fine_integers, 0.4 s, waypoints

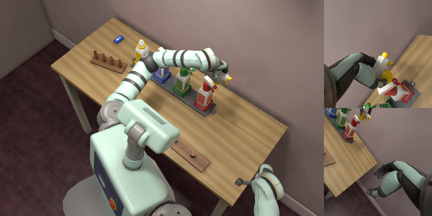R 429 -258 307, 0 0 -100, 87 50 0, 40, tips 12 13 105, 20 65 106, 6 66 105. L 582 186 283, 0 0 -100, -98 -18 0, 29, tips 12 -17 104, 20 -58 105, 5 -59 105. Base. Camera -54 -401 1385, 27 45 -85, 86 -51 0
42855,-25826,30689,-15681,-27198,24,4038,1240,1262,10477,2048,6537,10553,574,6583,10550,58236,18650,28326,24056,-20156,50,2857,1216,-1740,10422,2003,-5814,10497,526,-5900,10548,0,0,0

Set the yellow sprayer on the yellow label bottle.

42905,-26029,30608,-15679,-27194,32,4052,1251,1240,10477,2045,6543,10551,570,6588,10546,58298,18476,28307,24058,-20157,47,1355,1304,-3434,10028,1889,-4959,10294,503,-4982,10274,-472,1401,0
